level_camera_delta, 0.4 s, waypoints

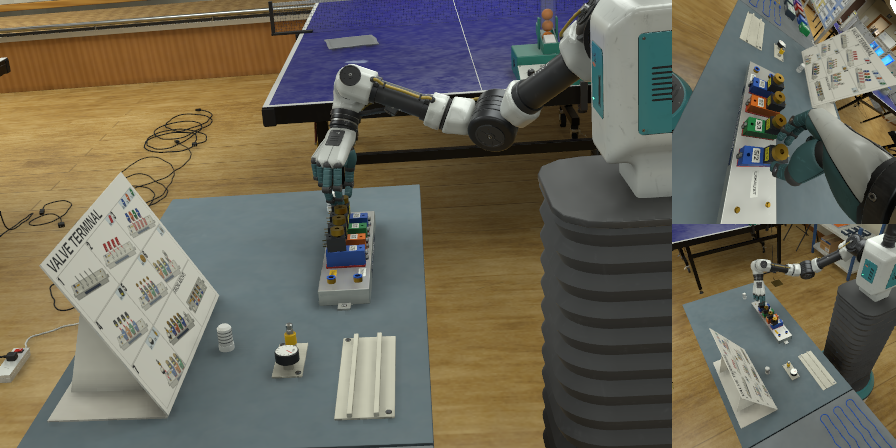R -45 683 1911, -1 100 0, -46 0 -89, 34, tips 15 22 124, 24 71 125, 7 71 125, -10 40 66, -22 39 60. Base. Camera 795, -3 36 93, 100 9 0

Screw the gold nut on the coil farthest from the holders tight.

R500500500500500500472t501513499i500490500m500489499r500500500l500500500 B500500500
